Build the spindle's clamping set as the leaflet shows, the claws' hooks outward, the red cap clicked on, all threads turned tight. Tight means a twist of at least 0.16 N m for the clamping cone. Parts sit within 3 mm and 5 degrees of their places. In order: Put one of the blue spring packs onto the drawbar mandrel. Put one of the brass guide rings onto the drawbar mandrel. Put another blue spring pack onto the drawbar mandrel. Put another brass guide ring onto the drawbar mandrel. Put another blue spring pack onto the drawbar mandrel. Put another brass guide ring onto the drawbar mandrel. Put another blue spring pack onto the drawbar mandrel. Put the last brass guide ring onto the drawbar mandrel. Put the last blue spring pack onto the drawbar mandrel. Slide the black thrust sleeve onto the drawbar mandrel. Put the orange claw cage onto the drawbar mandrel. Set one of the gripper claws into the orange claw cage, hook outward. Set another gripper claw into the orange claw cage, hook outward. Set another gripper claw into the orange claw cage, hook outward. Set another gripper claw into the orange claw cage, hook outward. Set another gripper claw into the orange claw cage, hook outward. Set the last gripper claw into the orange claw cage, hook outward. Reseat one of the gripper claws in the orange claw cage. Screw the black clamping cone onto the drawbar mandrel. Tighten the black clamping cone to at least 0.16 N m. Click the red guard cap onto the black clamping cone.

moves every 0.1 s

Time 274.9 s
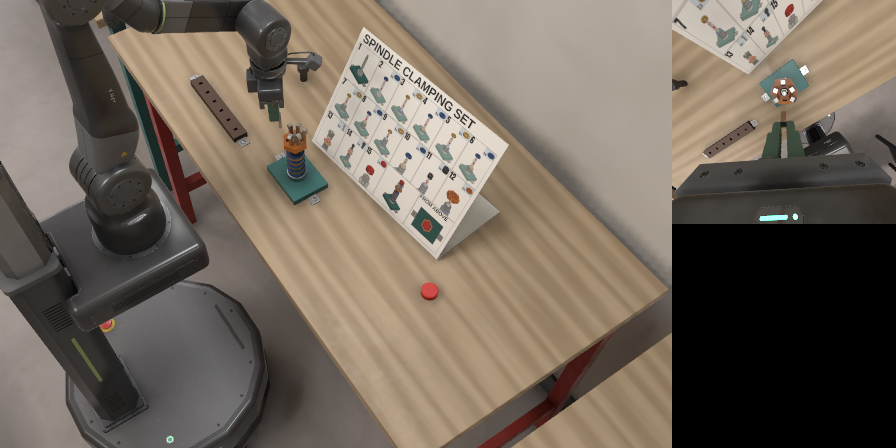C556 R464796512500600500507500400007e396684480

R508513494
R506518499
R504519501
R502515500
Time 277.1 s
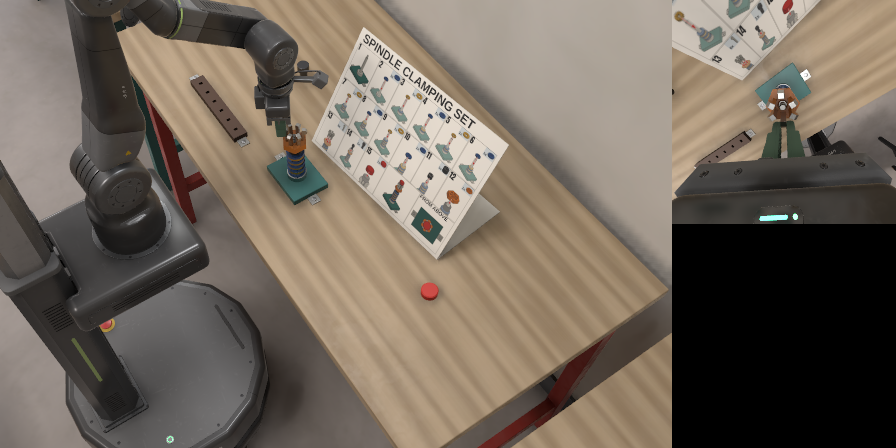C556 R467808512501600500506500400007e405685486

R500503499
R500501500
R500500500
hold
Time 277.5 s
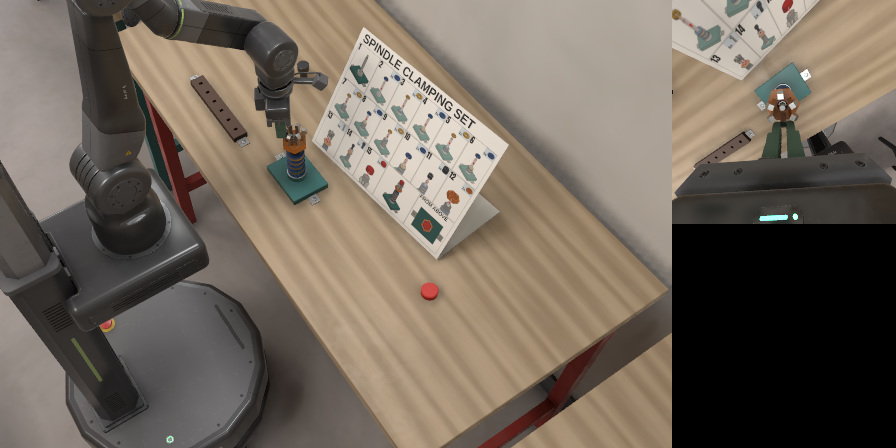C556 R467808512501600500506500400007e405685486

hold
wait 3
R499500500500500500510
R500500500500500500506
hold
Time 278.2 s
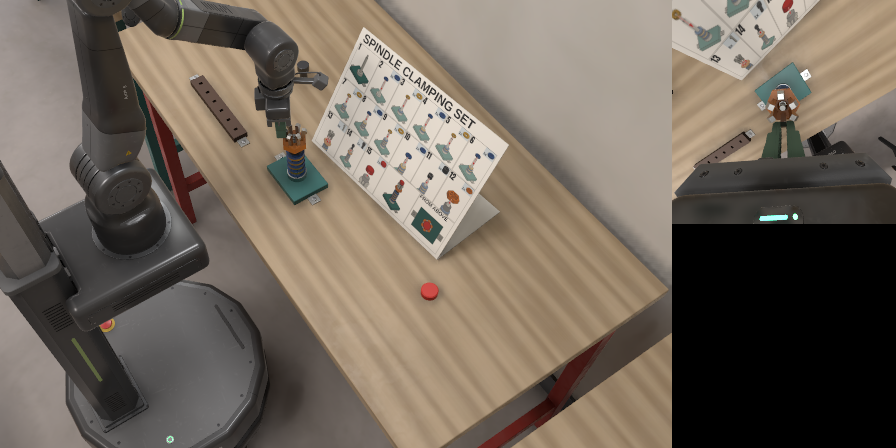C556 R467808512501600500506500400010e405685487

hold
hold
hold
hold
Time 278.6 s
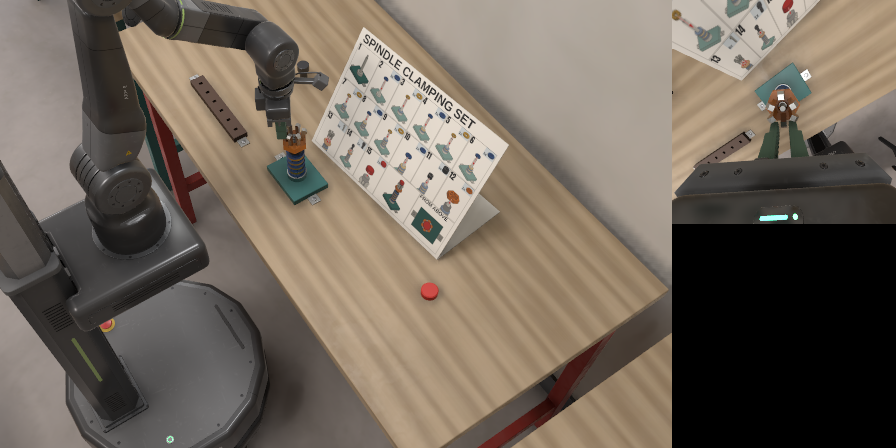C556 R467809512501600500506500400013e405685487

hold
hold
hold
hold
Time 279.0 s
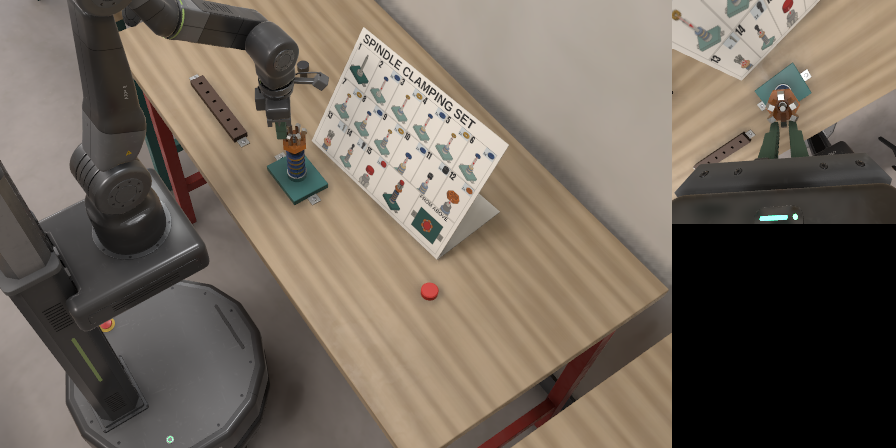C556 R467809512501600500506500400013e405685487

hold
hold
hold
R499491499
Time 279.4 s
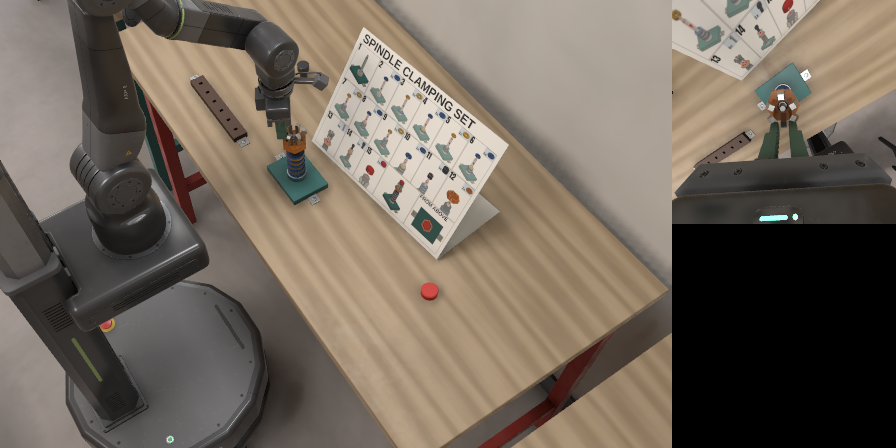C556 R467808512501600500506500400013e405685487

R499484500
R500482501
R503485501
R507489501500501503500
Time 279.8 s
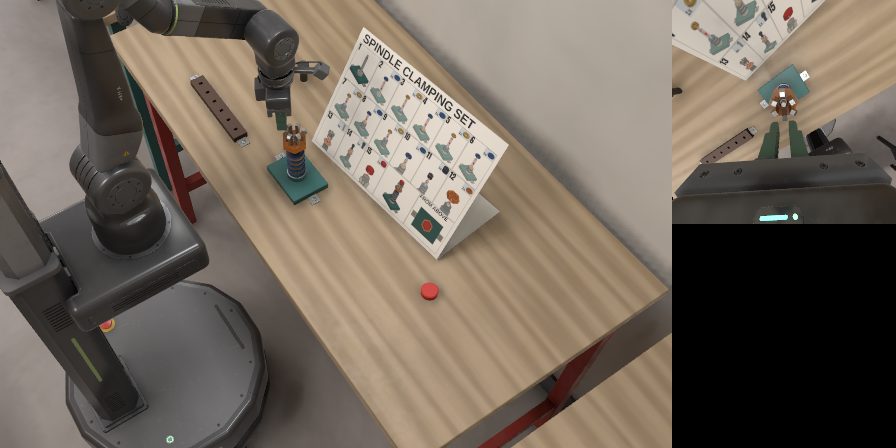C556 R468801513500600500505500400013e402685484

R510493500500501505500
R518498498499500506500
R523500496499500506500
R524502499500500507500
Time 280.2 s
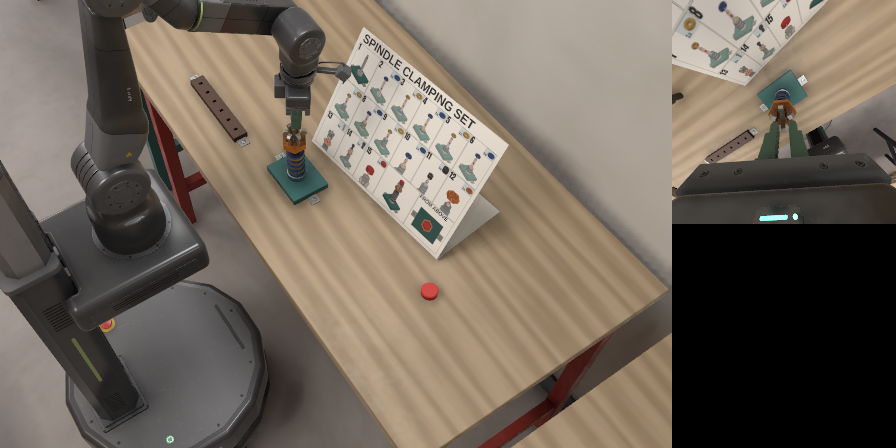C556 R476800512491600499505500400013e409686487

R519503502500500506500
R513506502499500504500
R506507502500500502500
R502505501500500501500
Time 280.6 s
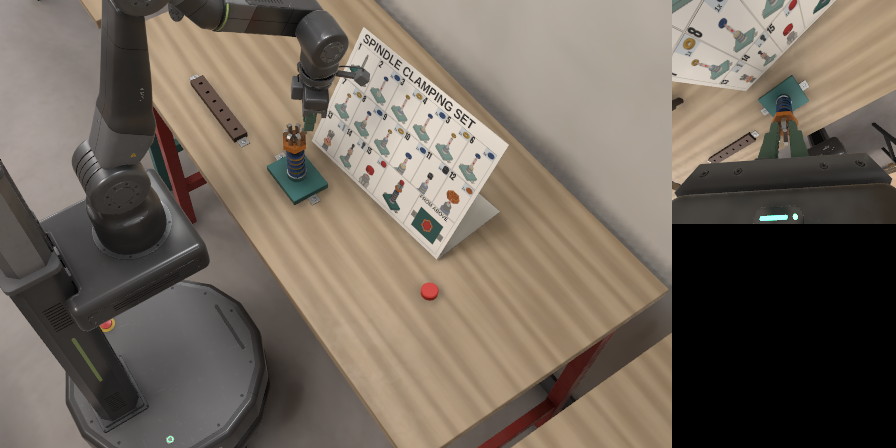C556 R481803513485599499505500400013e419689491

hold
hold
hold
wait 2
R499507500
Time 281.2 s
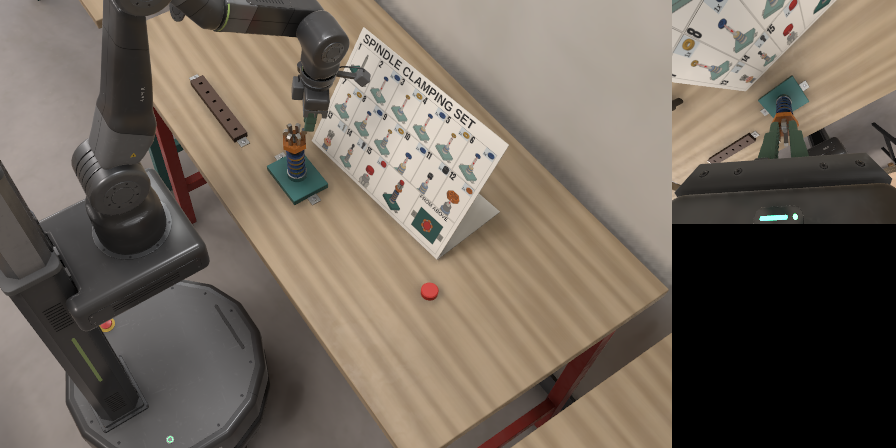C556 R481803513485599499505500400013e419689491

R498514500
R498515500
R499510500
R499505500
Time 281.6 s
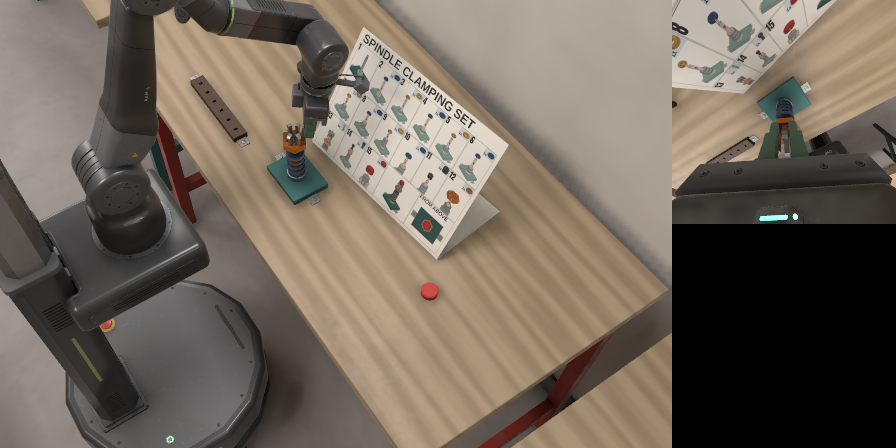C556 R481809513485599499505499400013e422691493

hold
hold
R499499499
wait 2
R499500500501500500487
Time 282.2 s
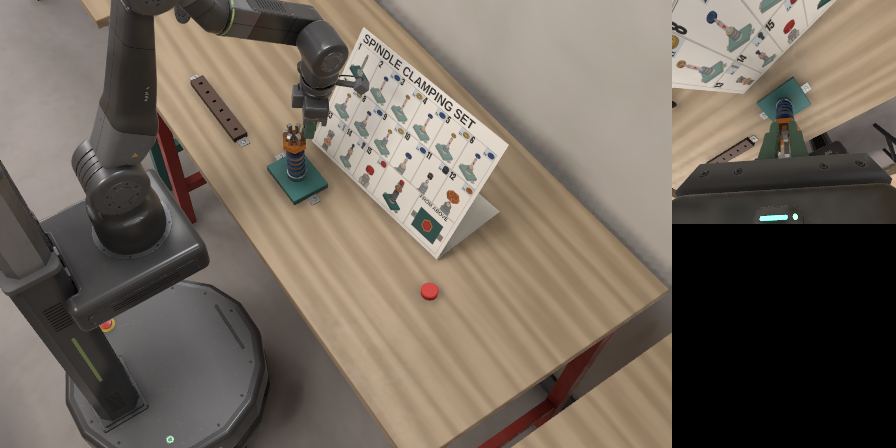C556 R481809513485599499505500400013e422691493

hold
R499499499500500500500
hold
hold
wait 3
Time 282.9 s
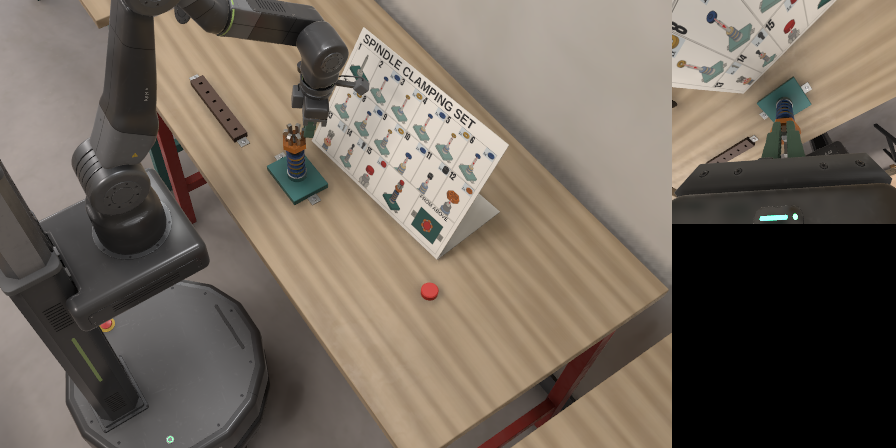C556 R481809513485599499505500400007e422691493

R499499500500500497500
R499498500500500494500
R498498500501500491500
R498498499501500490500
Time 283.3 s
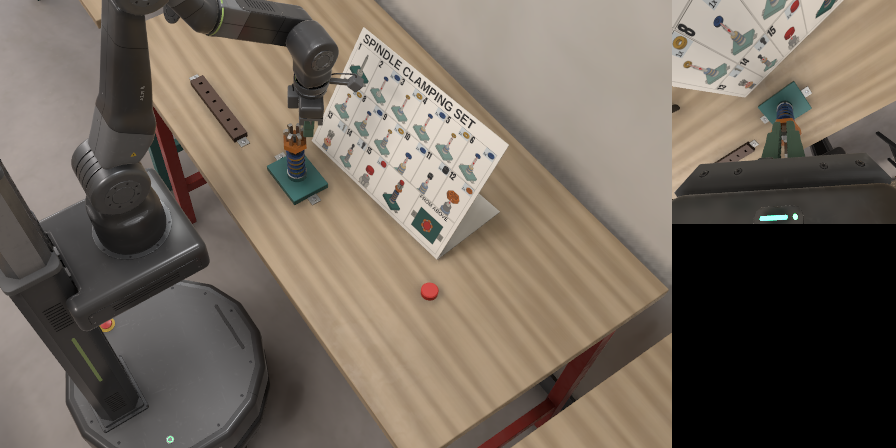C556 R481809513495600500505500400007e418689492

R498498499501500491500
R498499500500500493500
R499500500500500496500
R499501500
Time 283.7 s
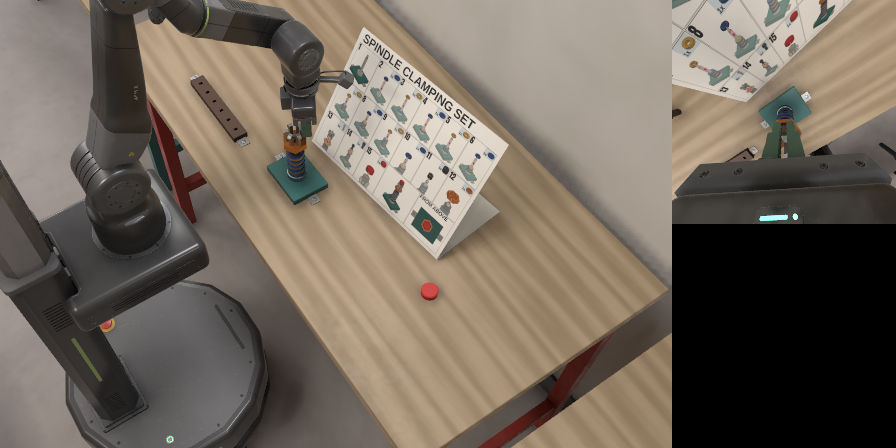C556 R480809513503600500505500400007e414688490

hold
hold
hold
R500500500500500500510
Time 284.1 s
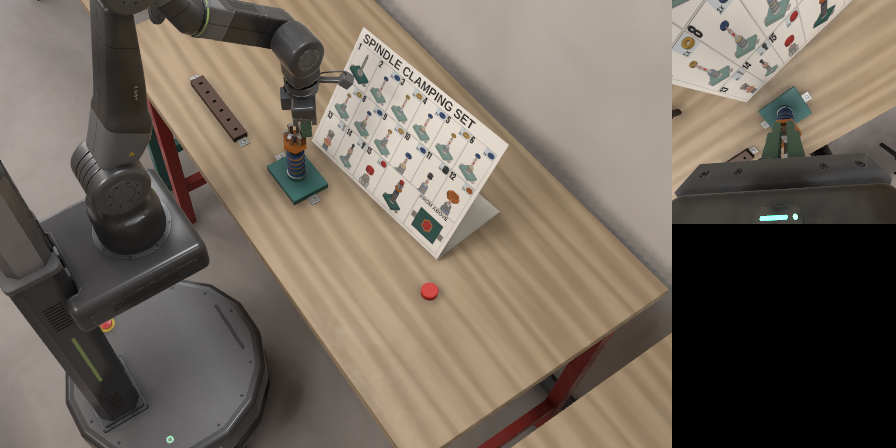C556 R480809513503600500505500400007e414688490

R500500500500500500506
hold
hold
hold
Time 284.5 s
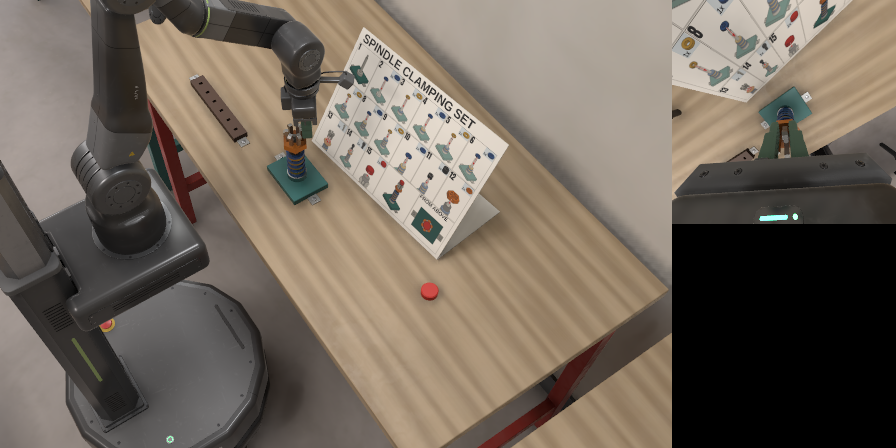C556 R480809513503600500505500400013e414688490

hold
hold
hold
hold
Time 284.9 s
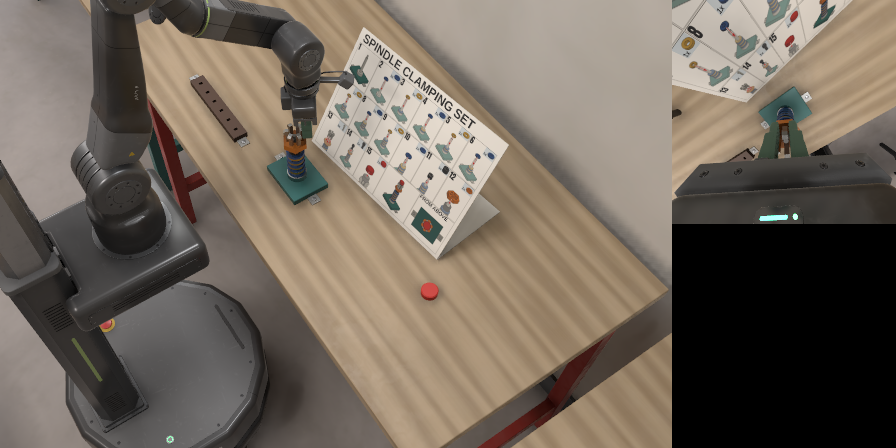C556 R480809513503600500505500400013e414688490

hold
hold
hold
hold
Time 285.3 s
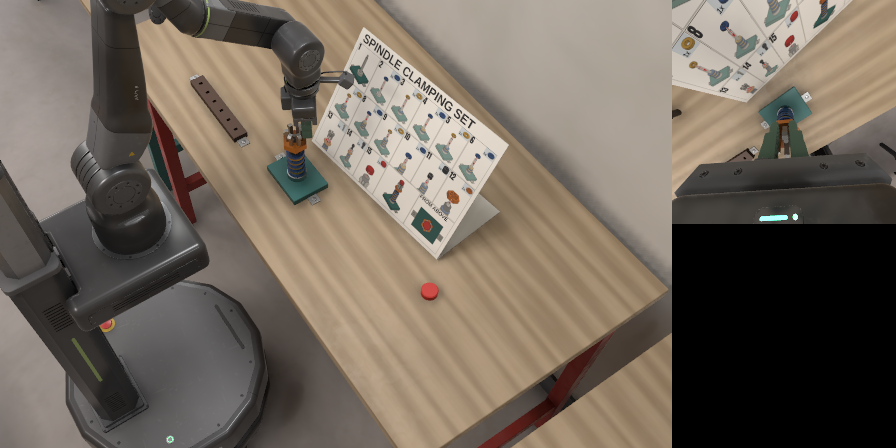C556 R480809513503600500505500400013e414688490

hold
hold
hold
hold
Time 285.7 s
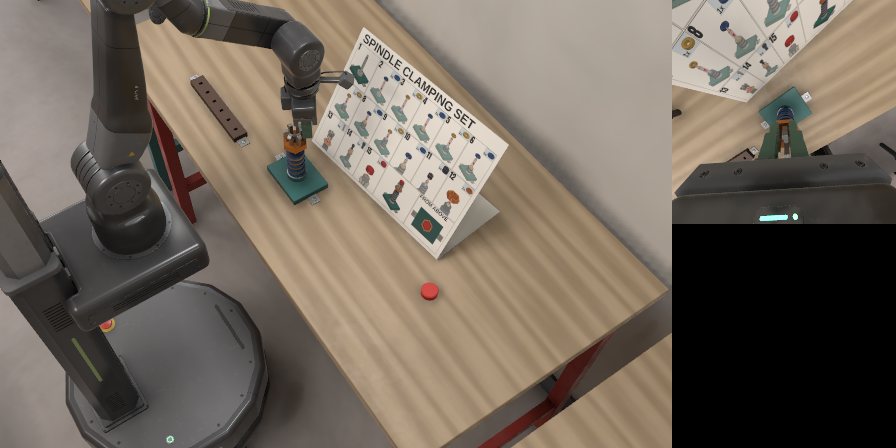C556 R480809513503600500505500400013e414688490

R499498499
R499491499
R499483500
R499482504
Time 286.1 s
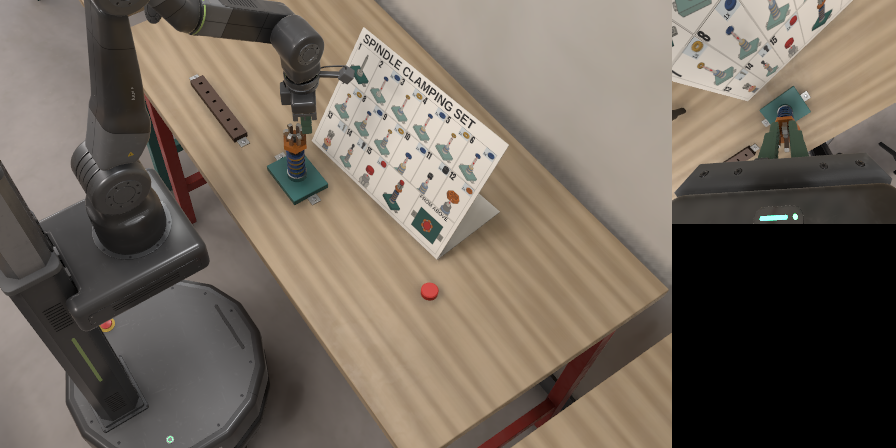C556 R480804513503600500505500400013e412687489

R499487511
R498494525500498500500
R497499538500497501500
R496507547500496501500
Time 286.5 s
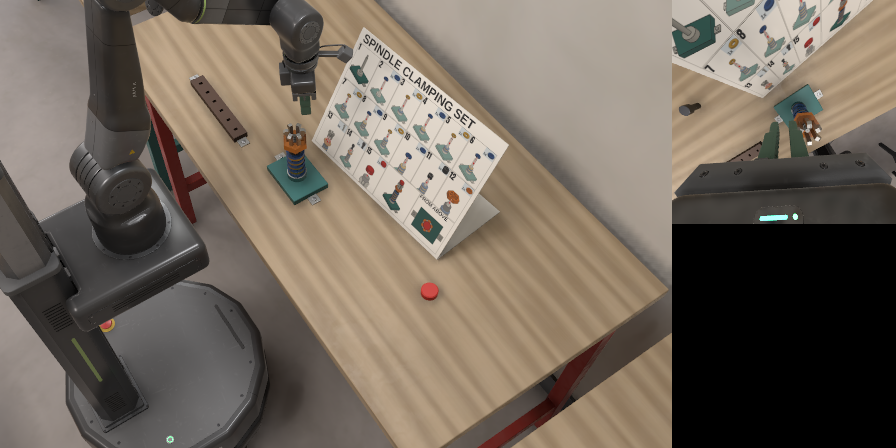C556 R479802526503600500508500400013e411687492

R496514550500495501500
R495518550500495501500
R494519550500496500535
R494519550501497500500
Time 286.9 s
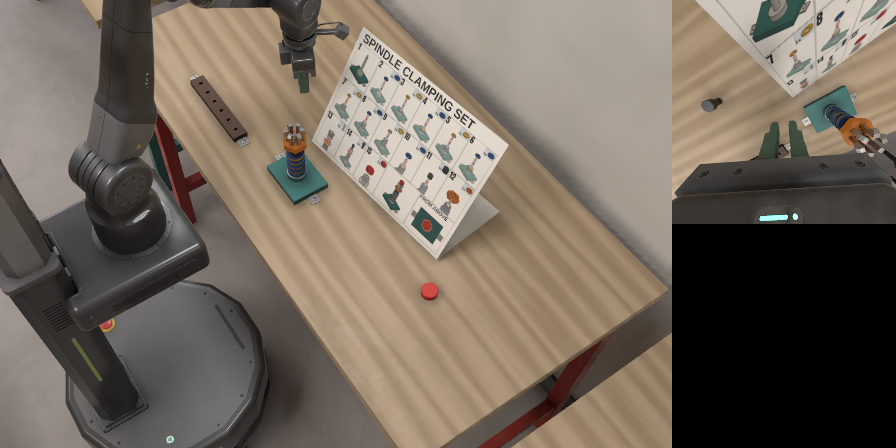C556 R478810548502600499515499401013e417692505

R494519550501497500500
R496518550
R498517550
R500517549
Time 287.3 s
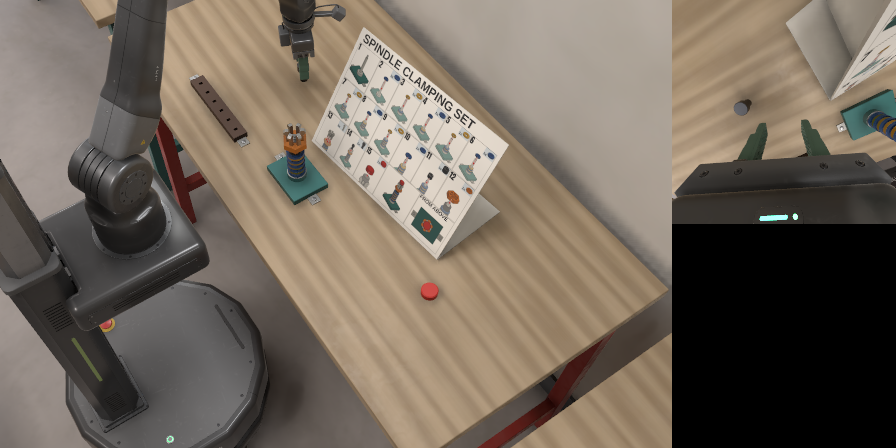C556 R476818570502600500517499401048e421700520

R501518547501499501500
R500517540
R499515532500500501500
R498511522
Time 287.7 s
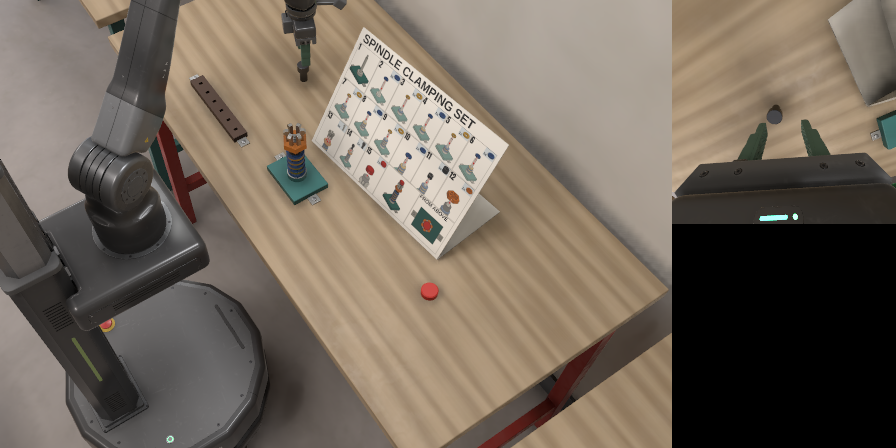C556 R477826587500600499517499401048e425709533

R498508514
R498504506
hold
hold
hold
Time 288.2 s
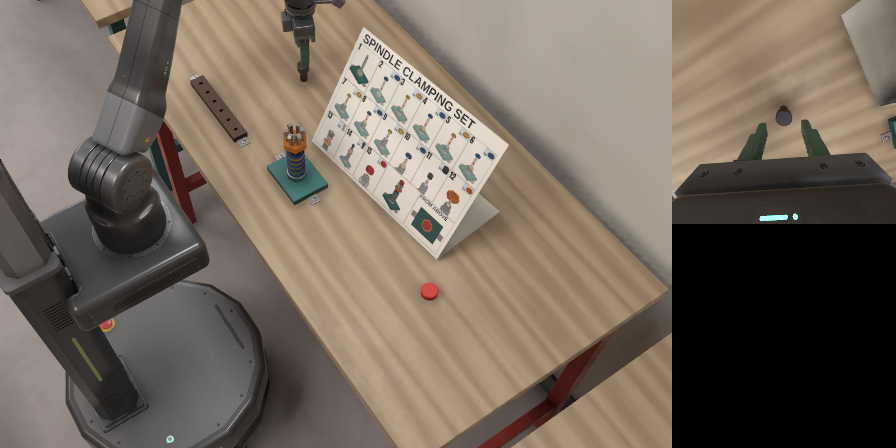C556 R476827590500600500517499401048e425712537

hold
R500499499
R500500499
R500505499501503500500
R499512499501507500500
R499519499500509500500
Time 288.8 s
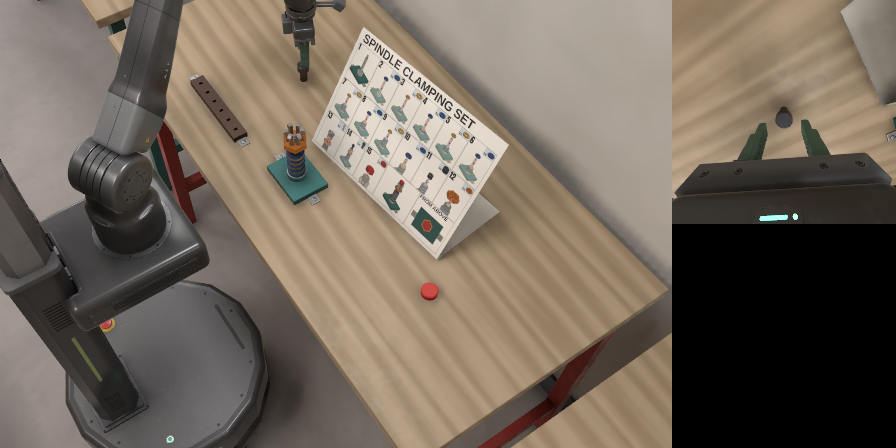C556 R476830590500600500512500401048e426713537

R499521499500508500500
R499518499500505500500
R499513499501503500500
R499506498
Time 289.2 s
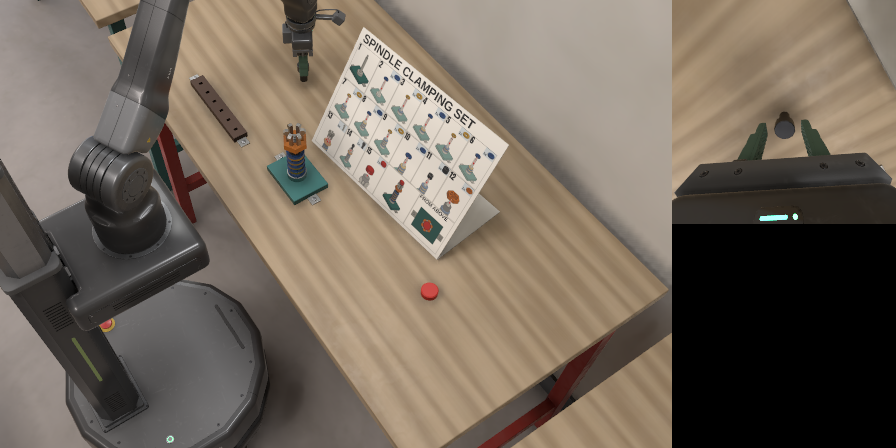C556 R476838590500600500504500400048e428717541

R500502498
hold
R500499499
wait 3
R500499499500500500470
hold
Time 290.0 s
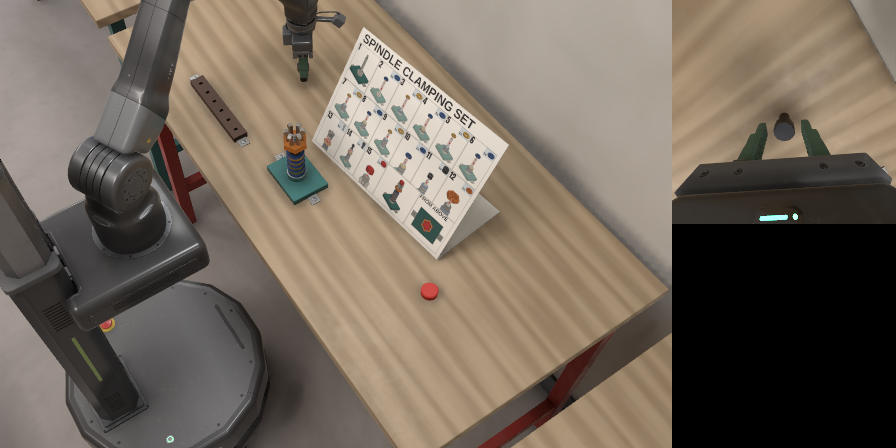C556 R476839590500600501503501400048e428717541

hold
hold
hold
hold
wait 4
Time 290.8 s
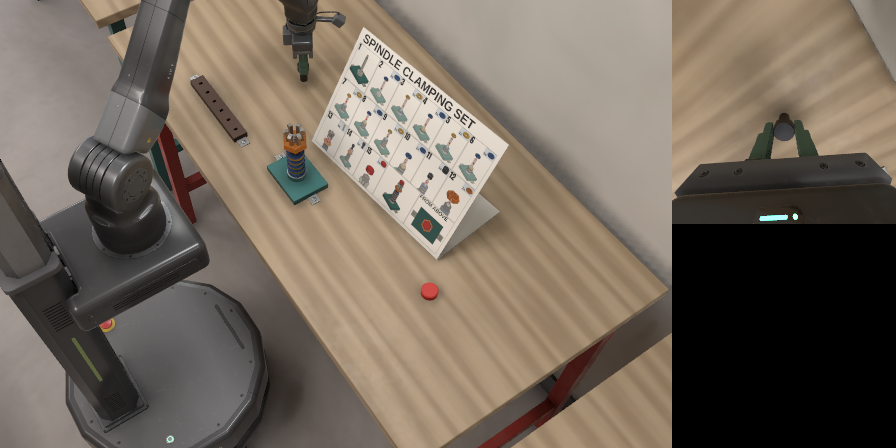C556 R476839590500600501503501400029e428717541

R497493490
R495486479
R494479469500499500500
R494475462
